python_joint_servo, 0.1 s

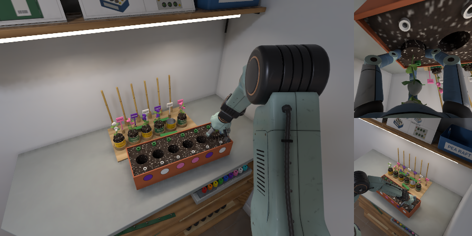R joints 33 31 105 34 17 -105, 513 -301 976, 42 -13 -90, 69 69 23, 47, tips 0 -35 147, 31 18 147, -21 12 145. Torso joints 310. Base. Camera 45 169 1574, 68 -37 -63, -48 -88 0
arm.servo_j([0.577, 0.541, 1.829, 0.592, 0.302, -1.837])
arm.gripper.move(0.047)
arm.move_thumb(0.000, -0.035, 0.147)
arm.move_index(0.031, 0.018, 0.147)
arm.move_middle(-0.021, 0.012, 0.145)
torso.move(0.310)
base.move(0.000, 0.000, 0.000)

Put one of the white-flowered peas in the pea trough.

arm.servo_j([0.577, 0.536, 1.828, 0.582, 0.308, -1.827])
arm.gripper.move(0.056)
arm.move_thumb(0.000, -0.040, 0.146)
arm.move_index(0.035, 0.020, 0.146)
arm.move_middle(-0.026, 0.015, 0.145)
